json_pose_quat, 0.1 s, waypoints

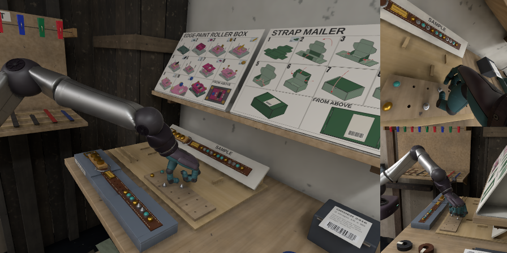R 624 -190 32, 0 1 -100, 90 -43 -1, 10, tips 18 29 106, 18 65 108, 7 44 74, -9 40 66, -21 39 60. Base. Camera 207 -605 402, 69 66 -30, 71 -70 8
{"arm": {"position": [0.624, -0.190, 0.032], "rotation": [0.005, -0.844, -0.536, 0.000], "gripper": 0.010, "thumb": [0.018, 0.029, 0.106], "index": [0.018, 0.065, 0.108], "middle": [0.007, 0.044, 0.074], "ring": [-0.009, 0.040, 0.066], "little": [-0.021, 0.039, 0.060]}, "base": [0.000, 0.000, 0.000]}

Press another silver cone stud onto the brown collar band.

{"arm": {"position": [0.626, -0.191, 0.026], "rotation": [0.000, -0.845, -0.535, -0.001], "index": [0.017, 0.065, 0.107], "middle": [0.007, 0.044, 0.073], "ring": [-0.010, 0.041, 0.066]}, "base": [0.001, 0.000, 0.000]}
